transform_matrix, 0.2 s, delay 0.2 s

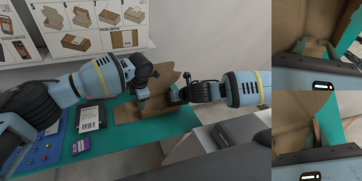R 514 -291 31, 60 6 -80, 3 -100 -5, 22. L 491 -103 70, 0 -2 -100, -100 -7 0, 65. Base. Head -13 49. Camera 190 -16 504, 64 -15 -75, -22 -97 0
right matrix: 0.801 0.026 0.598 0.514 -0.011 -0.998 0.058 -0.291 0.599 -0.053 -0.799 0.031; gripper: 0.022
left matrix: 0.074 -0.997 0.002 0.491 -0.997 -0.074 -0.016 -0.103 0.016 -0.001 -1.000 0.070; gripper: 0.065
base: 0.000 0.000 0.000
head: -0.226 0.850

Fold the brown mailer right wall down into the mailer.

right matrix: 0.770 0.014 0.638 0.519 -0.005 -1.000 0.029 -0.299 0.638 -0.025 -0.770 0.025; gripper: 0.009
left matrix: 0.072 -0.997 -0.002 0.491 -0.997 -0.072 -0.015 -0.103 0.015 0.003 -1.000 0.063
